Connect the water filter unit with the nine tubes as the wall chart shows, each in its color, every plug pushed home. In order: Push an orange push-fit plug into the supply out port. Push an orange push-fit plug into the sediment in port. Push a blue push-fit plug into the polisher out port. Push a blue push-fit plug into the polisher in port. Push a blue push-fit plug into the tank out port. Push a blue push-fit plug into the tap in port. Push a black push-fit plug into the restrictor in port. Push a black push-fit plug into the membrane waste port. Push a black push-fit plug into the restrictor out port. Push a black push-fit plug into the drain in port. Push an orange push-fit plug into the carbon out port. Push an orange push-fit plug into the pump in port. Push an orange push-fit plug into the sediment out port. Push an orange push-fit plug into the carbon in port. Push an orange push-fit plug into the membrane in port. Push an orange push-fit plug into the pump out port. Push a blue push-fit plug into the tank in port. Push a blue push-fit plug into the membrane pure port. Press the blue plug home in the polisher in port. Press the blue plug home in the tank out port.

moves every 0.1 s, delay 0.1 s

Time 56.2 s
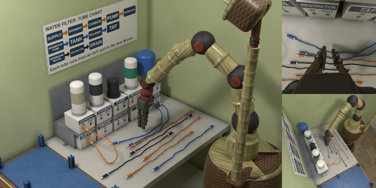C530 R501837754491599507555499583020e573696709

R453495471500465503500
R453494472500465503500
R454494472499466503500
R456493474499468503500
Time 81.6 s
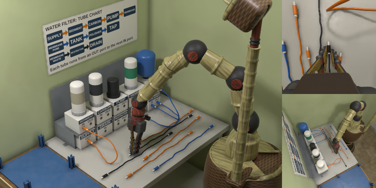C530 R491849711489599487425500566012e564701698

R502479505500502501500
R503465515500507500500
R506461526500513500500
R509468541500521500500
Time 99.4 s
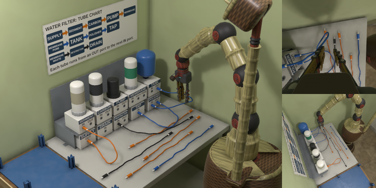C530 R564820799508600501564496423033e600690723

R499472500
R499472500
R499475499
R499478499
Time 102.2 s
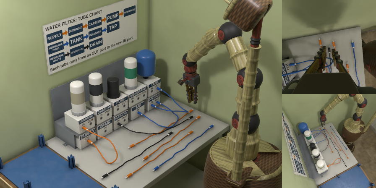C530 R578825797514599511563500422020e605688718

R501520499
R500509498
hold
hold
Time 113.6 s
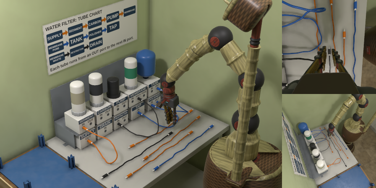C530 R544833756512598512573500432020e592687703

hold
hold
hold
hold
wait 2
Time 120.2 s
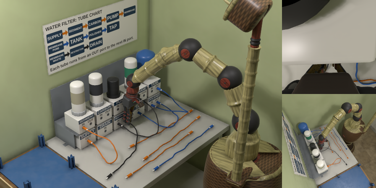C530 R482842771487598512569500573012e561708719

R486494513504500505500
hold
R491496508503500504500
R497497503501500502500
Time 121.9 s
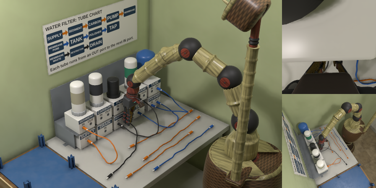C530 R483842770488599512569500573022e561707718

R501498500
R505489496
R509478491500499500500
R512468484500496501500
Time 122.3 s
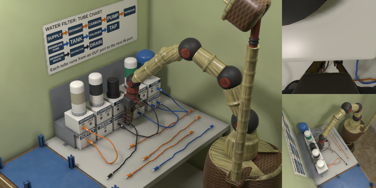C530 R483841770488599511569500573020e562706717

R512462477500491500500
R507460466500484500500
R501463456500478500500
R494473448499474500500
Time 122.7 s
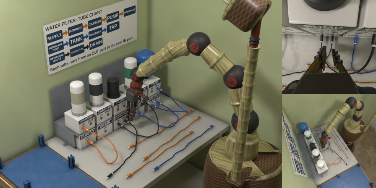C530 R487826760486598510558500581020e571696709

R488483443499473499500
R484492441499473499500
R482496440499473500500
R482499440499473500500
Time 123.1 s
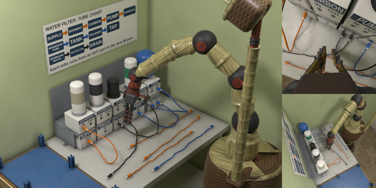C530 R483819737484599505524499597020e574691699

R482500440499473500500
R482501440498473501500
R481503440498473501500
R482506440499473500500
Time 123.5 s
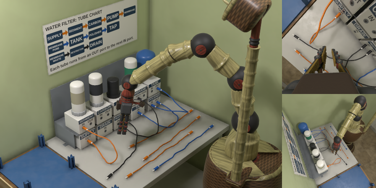C530 R475819712484599498485500599020e571691691

R483509440499472500500
R484512440499472501500
R484514442499473501500
R486517445499474501500
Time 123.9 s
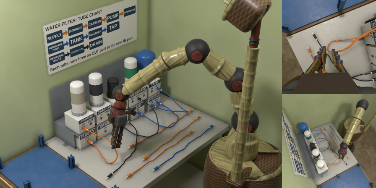C530 R467823686486599492448500585020e564695683

R487518449498476501500
R490516459498480500500
R493512471499486500500
R497506484499492501500
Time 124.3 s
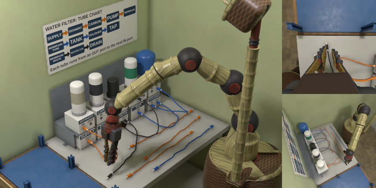C530 R461831665490599487422501563020e555702676

hold
hold
hold
R505508504
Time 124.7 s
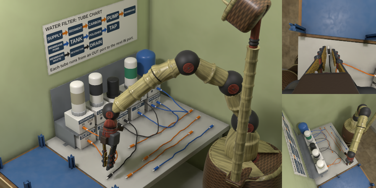C530 R460833661490598485418500557020e554703674

R508517509500499500500
R511524512500498500500
R510525512500497501500
R508523508
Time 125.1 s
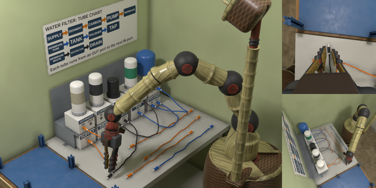C530 R463839664491598485417501556020e552705676

R505519503
R502513500
R502509500
R501504500
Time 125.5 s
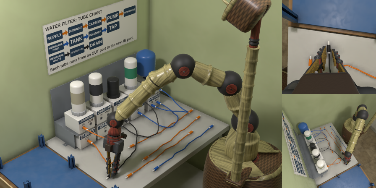C530 R464848666491598485416500555020e549709677

hold
hold
R501502500500500500480
hold
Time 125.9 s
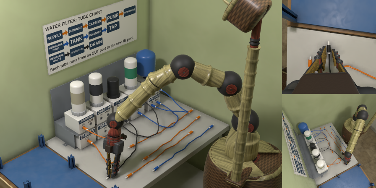C530 R464849666491598485416500555020e549710677

hold
hold
hold
hold
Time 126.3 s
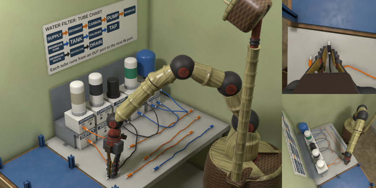C530 R465849666492599485416501555014e548710677

hold
hold
hold
hold
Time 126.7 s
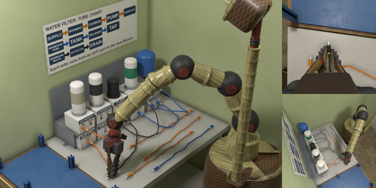C530 R465849666492599485416501555012e548710677

hold
hold
R503493503500502501500
R507485506501505501500
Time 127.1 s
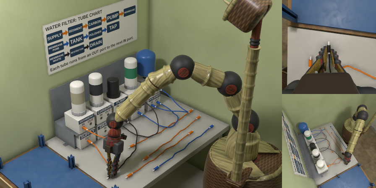C530 R465849666492599485416501555012e548710677

R517475513500514501500
R527470521500522500500
R532468528500528500500
R531470532501531499500
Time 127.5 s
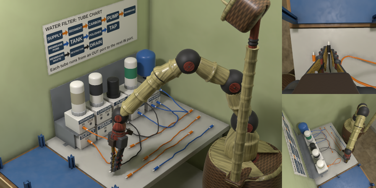C530 R470841671487598487428500570012e558701679

R526474535501532499500
R521478537500532499500
R516483541500533499500
R511488544501533499500
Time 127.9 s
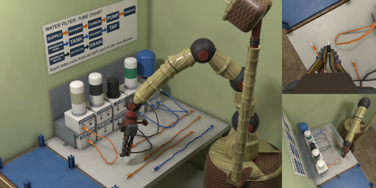C530 R481830686483598494466500594012e571692682

R502495548501533499500
R494502551501533499500
R488507554501533499500
R484510554501532500500
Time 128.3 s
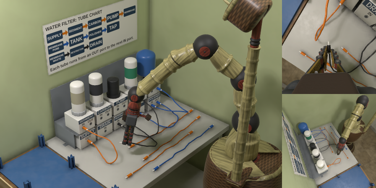C530 R483828705483599502514501599012e572691688

R479512551501532500500
R475513547501531500500
R472516539501524501500
R472518532501515501500
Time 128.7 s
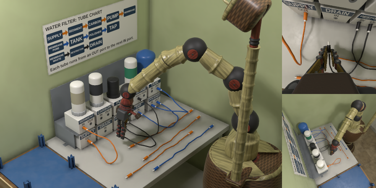C530 R474834726487599509557501582012e562699696

R477517524502508501500
R484513517
R492507509501501501500
hold
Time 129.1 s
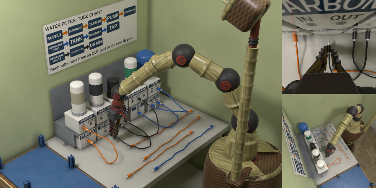C530 R464841737488599512569500573012e552708702

hold
hold
R495497504
R491496508499499499500
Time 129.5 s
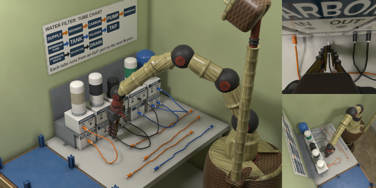C530 R463842738487598512569500573012e551709702

R490497510
R492498509
R493498507501500501500
R493497507
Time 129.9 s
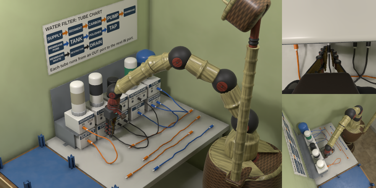C530 R459842742488599511568500573012e549712705

R492497508502500502500
R488496511503500504500
R486495513503500505500
R484494514503499505500
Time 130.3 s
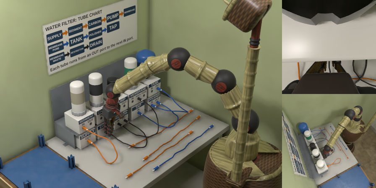C530 R457842743488598513569499573012e547714705

R484494514
hold
R492495507502500504500
R498496502501500502500
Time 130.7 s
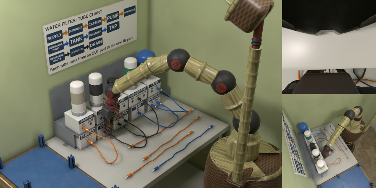C530 R456842744488598512568499573012e546716706

R502497499500500501500
R505498497499500500500
R505498496
hold
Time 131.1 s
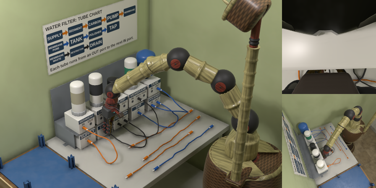C530 R456842744487598512568500573012e547714706

R505498497
hold
R505498497499500500510
R505498497499500499508
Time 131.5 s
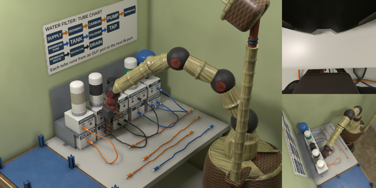C530 R456842744487598512568500573012e548713705

hold
hold
hold
R502498499500500500500
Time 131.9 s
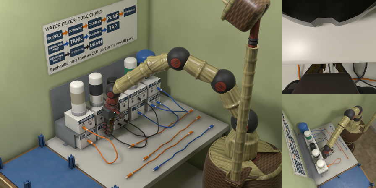C530 R457842743488599512568500573020e548713705

R502498500
R506490497
R512479491500497500500
R521472481500490501500
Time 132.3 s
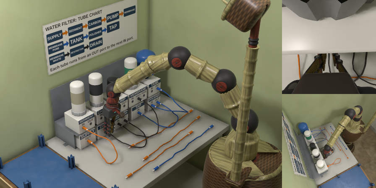C530 R458839742488599512568500573020e549712705

R529473473500481500500
R533481468499473500500
R535491467499467500500
R534497467499465500500
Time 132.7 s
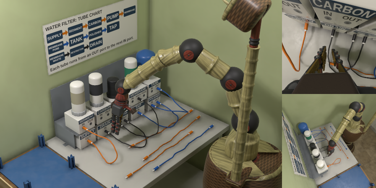C530 R470830730484598507542500591020e560700699

R534497467499464499500
R535497467499464499500
R535498467499464500500
R535500467499464500500
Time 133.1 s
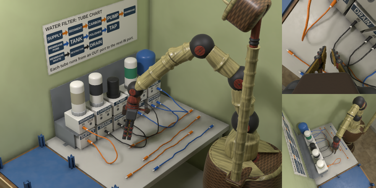C530 R484830716483598499492500600020e571693694

R534501467500464499500
R534503468500465499500
R532504470499467500500
R526504475499473500500
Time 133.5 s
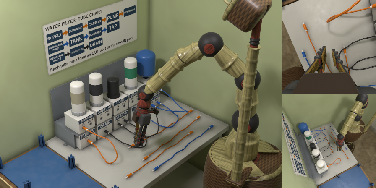C530 R498831703486599491444499583020e580689690

R519503482499480499500
R511502490499489499500
hold
R502498500
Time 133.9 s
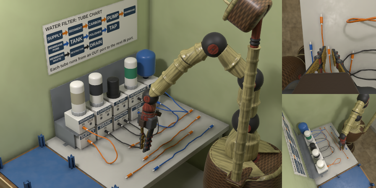C530 R505833696489599487425500566020e583688688

hold
hold
hold
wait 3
R506507505500498501500
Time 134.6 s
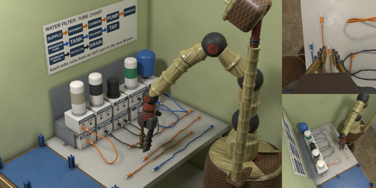C530 R505833696489598487425501566020e583688688

R510516509500497501500
R512524512500497500500
R511526512
R508524508500498501500
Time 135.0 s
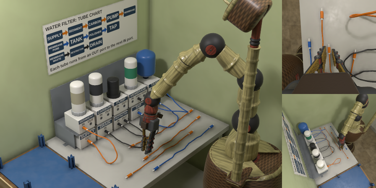C530 R508839699489598486423500564020e580691690

R504519503501499501500
R502513500
R502509500
R501504501
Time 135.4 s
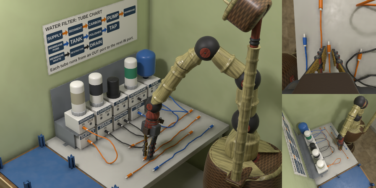C530 R509848701489598487422500563020e576695692

hold
R502502501500500500480
hold
hold
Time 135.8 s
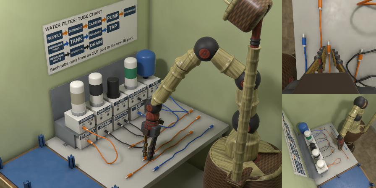C530 R509849701489599487422500563020e575695692

hold
hold
R501501501
hold
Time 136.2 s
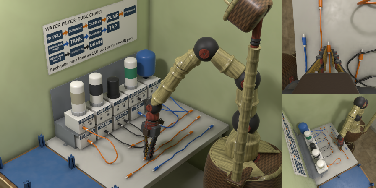C530 R509849701489599486422500563013e575696693

hold
hold
hold
hold
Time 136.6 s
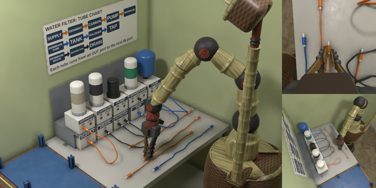C530 R509849701489598487422500563012e575696693

hold
R500489501
R498476503500501500500
R494459508500503500500
